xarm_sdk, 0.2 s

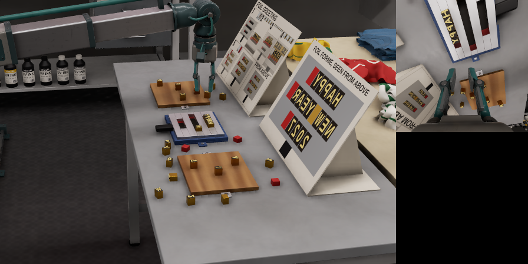R 905 84 102, 0 0 -100, -95 30 0, 27. Base. Camera 482 -1742 808, 20 89 -42, 98 -21 2
arm.set_servo_cartesian([904.5, 84.4, 102.2, -180.0, -0.1, -107.5])
arm.set_gripper_position(241)
base.move(0.0, 0.0, 0.0)

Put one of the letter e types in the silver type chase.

arm.set_servo_cartesian([930.7, 162.3, 100.2, -180.0, -0.1, -117.5])
base.move(0.0, 0.1, 0.0)
